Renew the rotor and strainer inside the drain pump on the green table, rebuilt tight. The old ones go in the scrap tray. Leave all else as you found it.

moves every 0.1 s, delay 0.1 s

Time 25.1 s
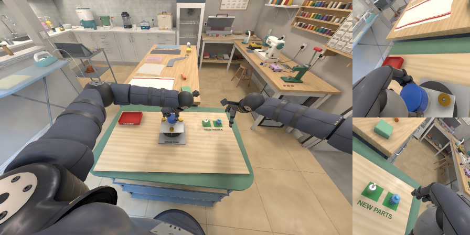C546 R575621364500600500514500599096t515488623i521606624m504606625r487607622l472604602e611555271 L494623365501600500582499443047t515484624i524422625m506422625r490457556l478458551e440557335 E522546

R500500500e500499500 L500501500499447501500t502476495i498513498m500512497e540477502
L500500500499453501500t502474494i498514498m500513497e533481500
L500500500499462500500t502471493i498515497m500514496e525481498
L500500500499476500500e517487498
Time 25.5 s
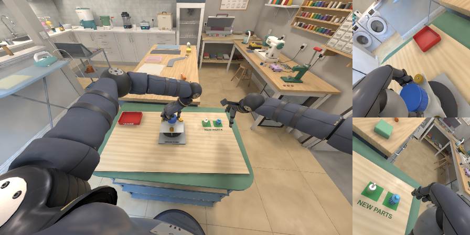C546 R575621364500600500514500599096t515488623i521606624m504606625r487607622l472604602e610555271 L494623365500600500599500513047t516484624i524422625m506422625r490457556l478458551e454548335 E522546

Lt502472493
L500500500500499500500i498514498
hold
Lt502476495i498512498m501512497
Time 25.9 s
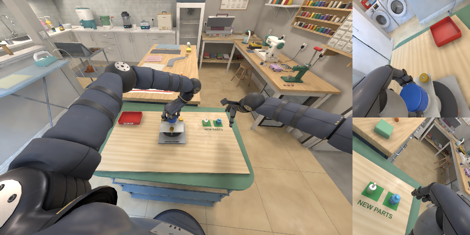C546 R575621364500600500514500599096t515488623i521606624m504606625r487607622l472604602e611555270 L494623365500600500596500527046t515483624i524422625m506422625r490457556l478458551e456546335 E522546

Lt501489498i499506499m500506499
L500500499500502500500t500501500i501500500m499500500
L500500499500506500500t500502500i500498500m500498500
L500500500500511500500t500503500i500497500m500497500
L500500500500525500500t499503500i500496500m500496500e495489499
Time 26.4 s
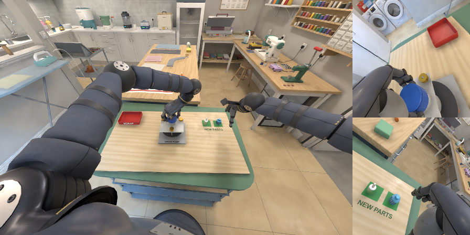C546 R575621364500600500514500599096t515488623i521606624m504606625r487607622l472604602e611555270 L494623365500600500598500518052t516486624i524420625m505420625r490457556l478458551e455545335 E522546

L500499500500543500500t499505500i500496500m500496500r500502502l500501501
L500499499500552500500m501498500r500501504l500501503
L499499499500554500500t500502500r500503505l500501504e474483497
R499499500 L498500500500554500500r500501506l501503504e465493497
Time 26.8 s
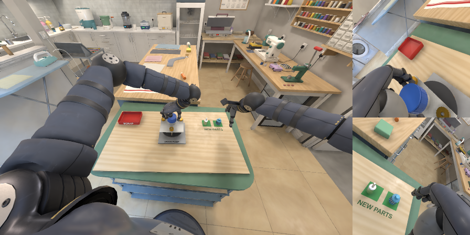C546 R575621364500600500514500599096t515488623i521606624m504606625r487607622l472604602e610555270 L494623365500600500586500448059t515491624i524416625m506416625r490459560l478459554e447538334 E522546

L499500500500554500500l501501505
L500501500500554500500r500499503l501501504e451506493
L500500500501555500500r500500502
L500500500501555499500r500500502l500500502e446512485
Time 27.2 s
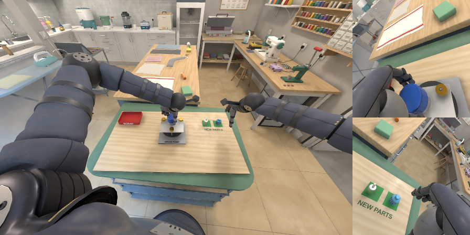C546 R575621364500600500514500599096t515488623i521606624m504606625r487607622l472604602e610555270 L494623365500600499530499405059t515491624i524416625m506416625r490459564l479461558e432539332 E522546

L500499500500554499500
L499499500500550500500
L499500501500544500500
L500500501500540499500
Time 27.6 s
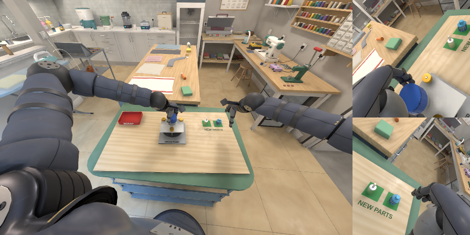C546 R575621364500600500514500599096t515488623i521606624m504606625r487607622l472604602e611555271 L494623365499600500446499416059t515491624i524416625m506416625r490460566l478461560e410542325 E522546

L500500501500533499500e493490494
L499499502500527500500
L499499502500524500500e499499499
L500499502500524500500e495515500
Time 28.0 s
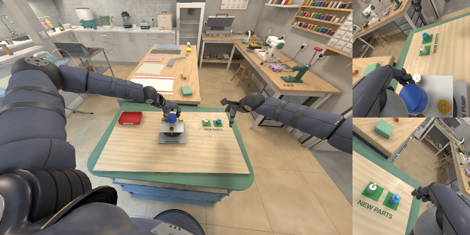C546 R575621364500600500514500599096t515488623i521606624m504606625r487607622l472604602e610555271 L494623365500600500415499447059t515491624i524416625m506416625r490460566l478461560e408539323 E522546

L500501501500525500500
L499501500500528500500
L499500499500530500500
L500500499500530500500
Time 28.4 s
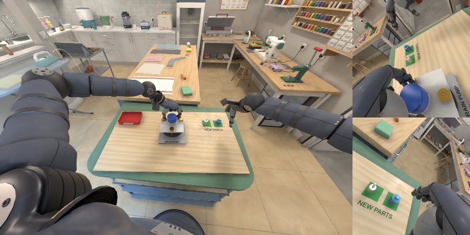C546 R575621364500600500514500599096t515488623i521606624m504606625r487607622l472604602e611555270 L494623365499600500401499485059t515491624i524416625m506416625r490460566l478461560e408548324 E522546

L501500499500537500500
L501500500500545500500e526515514
L501500500500550499500
L501500500500553500500e545510518
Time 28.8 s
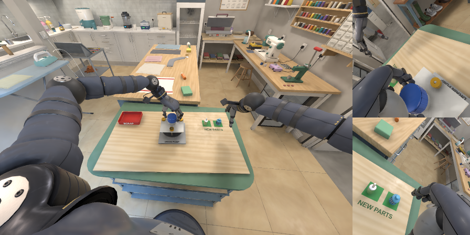C546 R575621364500600500514500599096t515488623i521606624m504606625r487607622l472604602e611555271 L494623365500600500408500538059t515491624i524416625m506416625r490460566l478461560e414554328 E522546

L500501500500555500500
L501500500501556500500e555502514
L500500499501555501500
L499499500501555502500
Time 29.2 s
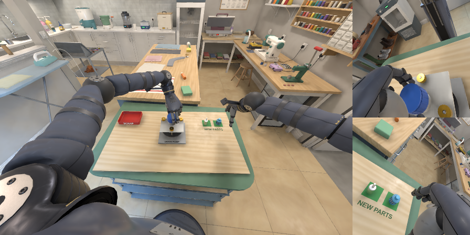C546 R575620364500600500514500599096t515488623i521606624m504606625r487607622l472604602e610555270 L494623365502600500466501594059t515491624i524416625m506416625r490460566l478461560e434557334 E522546

L499500500501549502500e540498503
L500500500501540501500
L499500501501526501500
L499500500500511501500
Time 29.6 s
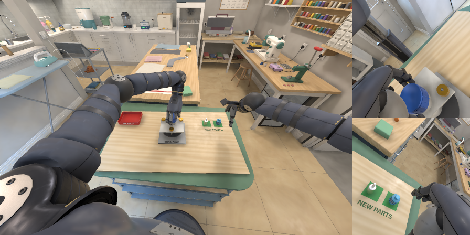C546 R575621364500600500514500599096t515488623i521606624m504606625r487607622l472604602e610555270 L494623365501600500534500594059t515491624i524416625m506416625r490460566l478461560e452557336 E522546

L499500501500503501500
hold
L500500500t500499500i499501500m500501500
L500499500501499500500t500495500i499505500m500505500
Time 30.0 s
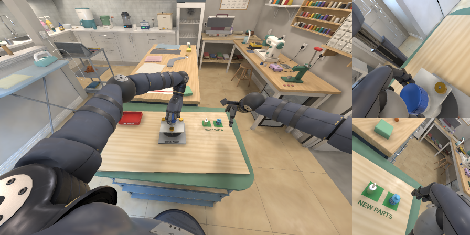C546 R575621364500600500514500599096t515488623i521606624m504606625r487607622l472604602e610555270 L494623365500600499537501593059t515491624i524416625m506416625r490460566l478461560e453557336 E522546

L499499500501498500500
L499500500500497500500t500495500i500505500m500505500
L500500500500497500500t499496500i500505500m500505500
L500500500500497500500t500499500i501500500m500501500
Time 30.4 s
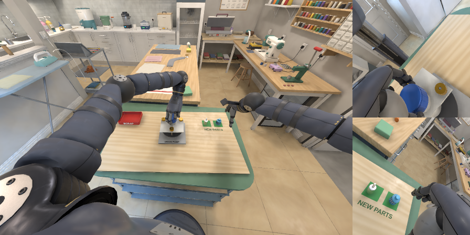C546 R575621364500600500514500599096t515488623i521606624m504606625r487607622l472604602e611555271 L494623365500600500534500594050t515486624i523421625m506421625r490460566l478461560e452557336 E522546

L500500500500497500500t501486498i500506499m500506498r500500499l501500498
L500500501500490500500t502473494i499512498m500512496r500500497e498498501
L500500501500478500500t503466491i498516497m499516495l501500497
L500499500500465500500i498516497r500500497
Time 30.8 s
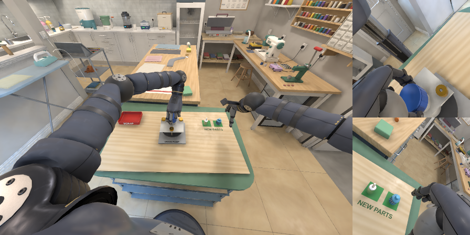C546 R575620364500600500514500599096t515488623i521606624m504606625r487607622l472604602e610555270 L494622365499600500516500599046t515483624i524422625m506421625r490460564l479461558e450556336 E522546

L500499500500454499500t503467491i498519497m499519495r500500497l501500497e464500498
L499499500500449499500r500500497
L499499500500447500500t502469492i498518497m500518496r500500497l500500498
L500499500500447500500t502473493i498515497m500515496r500500497l500500498e447495487
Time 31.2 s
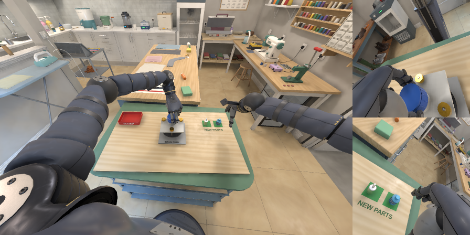C546 R575621364500600500514500599096t515488623i521606624m504606625r487607622l472604602e610555271 L494623365499600500445500584046t515483624i524423625m506422625r490460560l479461555e432558334 E522546

L500500500501447499500t502477495i498512498m500512497l500500498
L499500500501448499500t501482497i499510499m500510498r500499497l500499498
Re500500501 L498499500500449500500t501485498i499508499m500509498e460487481
L499499500500454500500t501487498i499508499m500508498l500499499
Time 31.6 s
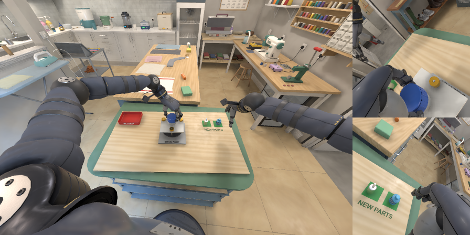C546 R575620364500600500514500599096t515488623i521606624m504606625r487607622l472604602e611554271 L494622365499600500402500520047t516484624i524422626m506421625r490459557l479460552e412553327 E522546

L499500500500462500500t501488498i499508499r499499499l500499499
L499500500501467500500t501483498i499509499m500510498e491477493
L499500500501470500500t501476495i498513498m500513497r499498499l500499499e499470496
L499500500500472500500t502472493i498515497m500515496
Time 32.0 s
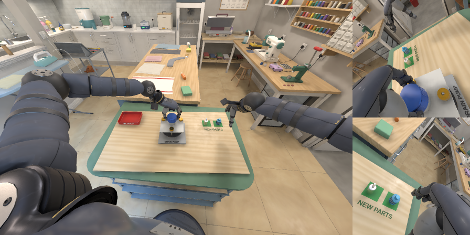C546 R575621364500600500514500599096t515488623i521606624m504606625r487607622l472604602e610554271 L494623365500600500405500468047t516484624i524422626m506422625r490458556l478459551e407544323 E522546

L499500500499474500500e500489498
L499500500499475500500t502474494e495505498
L499500499500474500500t501475494i498514497e494515499
L499500499500469501500t501477495i498513498m499514497e496522501
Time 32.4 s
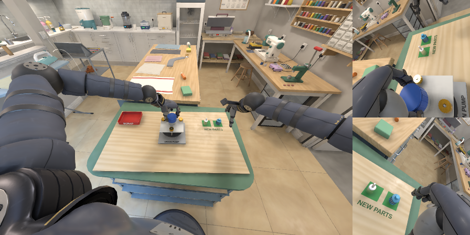C546 R575621364500600500514500599096t515488623i521606624m504606625r487607622l472604602e610554270 L494622365500600500424500435046t516483624i524422625m507422625r490457556l478458551e406543322 E522546

L500500500500462501500t501479496i498512498m499513497e503526505
L500500500500456500500t501480496
L500499500500451500500t501481496i499511498m500512497
L500499500500447500500e537504519
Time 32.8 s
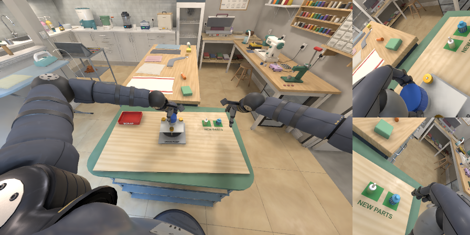C546 R575621364500600500514500599096t515488623i521606624m504606625r487607622l472604602e610554271 L494622365500600500469500405047t516483624i523422625m506422625r490457556l478458551e408551325 E522546

L500499500500446500500t501480496i499512498
L500499500500447501500t501476495i499513498m500513497e547502517
L500499499500447501500t501474495e547499514
L500499500500447501500i498513498
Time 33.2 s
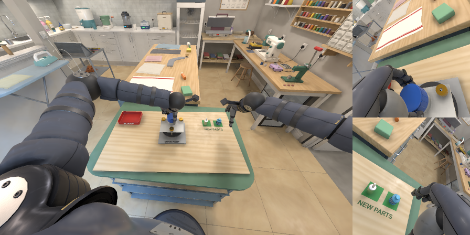C546 R575620364500600500514500599096t515488623i521606624m504606625r487607622l472604602e610554270 L494622365500600500547500412046t516484624i524423625m506422625r490457556l478458551e426552332 E522546

L500499500499447500500t501475495e541504508
Re500498500 L500500499499447500500e541490504
L500500499500447501500t501477495i499512498e539478501
L500499500500451501500e533481499
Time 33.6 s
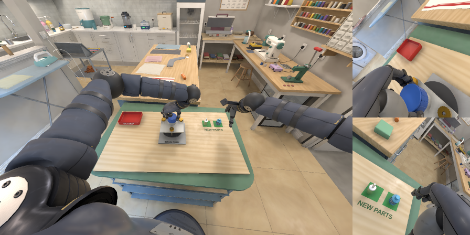C546 R575620364500600500514500599096t515488623i521606624m504606625r487607622l472604602e610554270 L494622365500600500599500483046t516484624i524423625m506422625r490457556l478458551e449549335 E522546

L500499500500459500500e524489499
L500498500500471499500e515492499
L500497500500486499500
L500496500500496500500
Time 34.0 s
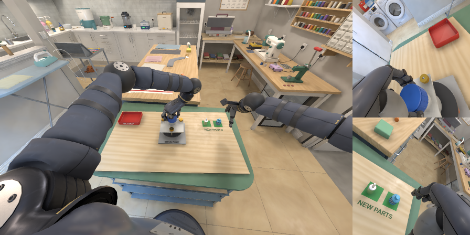C546 R575621364500600500514500599096t515488623i521606624m504606625r487607622l472604602e610554271 L494621365500600500596500527046t516484624i524423625m506422625r490457556l478458551e456546335 E522546

L500494499e501493499
L500494499e502491499
Lt501478496m500512497e500495499
hold
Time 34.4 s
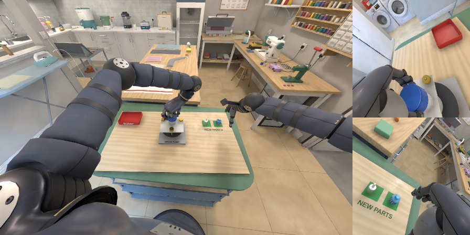C546 R575621364500600500514500599096t515488623i521606624m504606625r487607622l472604602e610554271 L494619365500600500596500528046t516484624i524423625m506422625r490457556l478458551e456543335 E522546

hold
hold
R500500500 L500492500
L499484500
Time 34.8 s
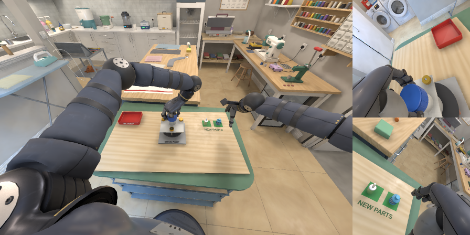C546 R575621364500600500514500599096t515488623i521606624m504606625r487607622l472604602e610554271 L494618365500600500596500528047t516484624i524423625m506422625r490457556l478458551e456542334 E522546

L495482500500502500500
L489487499500506500500
L479496499500512500500
L468506500500517500500
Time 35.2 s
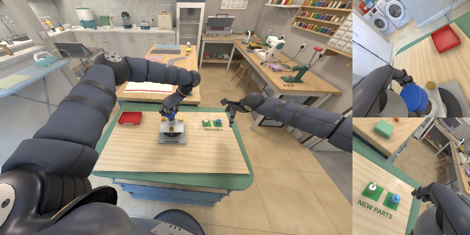C546 R575621364500600500514500599096t515488623i521606624m504606625r487607622l472604602e610554271 L489613365500600500598500518047t516484624i524423625m506422625r490457556l478458551e449538334 E522546

L460515500500522500500e462493496
L457520500500524500500
L457523499500524500500
L458525498500524500500e451516491
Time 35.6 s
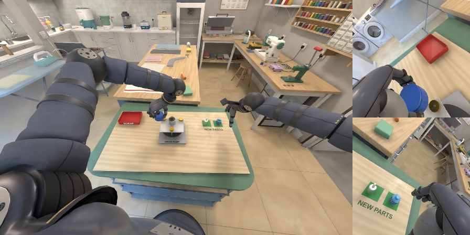C546 R575621364500600500514500599096t515488623i521606624m504606625r487607622l472604602e610554271 L473620365500600500599500488047t516484624i524423625m506422625r490457556l478458551e437537333 E522546

L459527499500524501500e447528488
L458528499500523501500e447531483
L459529500500522500500e452528479
L461530500501521500500e455522476
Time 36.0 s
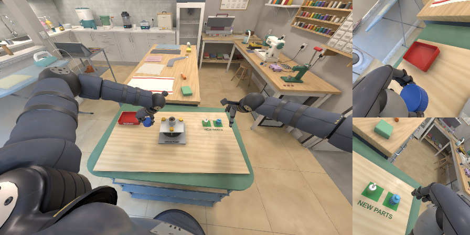C546 R575621364500600500514500599096t515488623i521606624m504606625r487607622l472604602e610554271 L453633365500600499587500450047t516484624i524423625m506422625r490457556l478458551e409549325 E522546

R501499499 L463532499501520500500e460520475
L466533499500519500500e468518475
L474531500500515500500
L482527500501510500500
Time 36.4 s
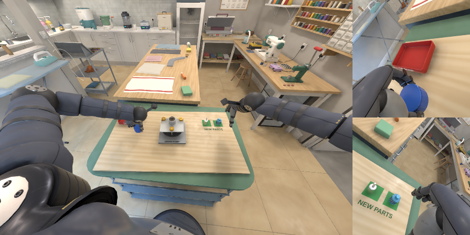C546 R575620364500600500514500599096t515488623i521606624m504606625r487607622l472604602e611553271 L439647365500600499569499428047t516484624i524423625m506422625r490457556l478458551e395557315 E522546

L491521500501505500500e496512495
L498514500e499511498
L500507500
hold
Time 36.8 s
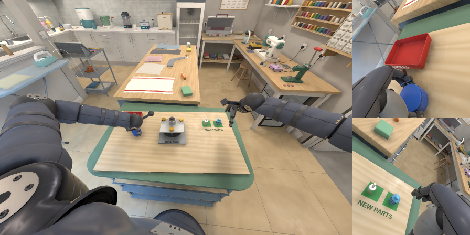C546 R575621364500600500514500599096t515488623i521606624m504606625r487607622l472604602e610554271 L436655365500600500566500425047t516484624i524423625m506422625r490457556l478458551e394561314 E522546

hold
L500500499
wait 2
L500500500500501500500t500489499i499506500m500506499
L500500500500502500500t501500500i500501500m500501500
